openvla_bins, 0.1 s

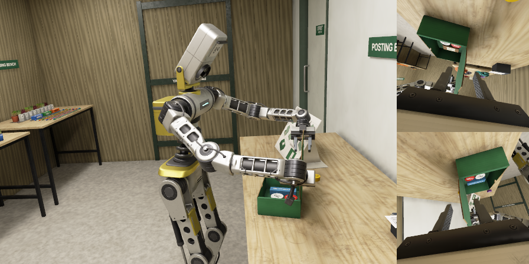R 359 182 1141, 33 32 89, -94 -2 35, 50. L 488 79 1492, -22 76 -61, 95 1 -33, 50. Base. Camera 1476, -8 -96 -25

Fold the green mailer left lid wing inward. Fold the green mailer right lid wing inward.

131 131 135 128 128 128 96 126 134 123 128 128 128 90 128 128 128
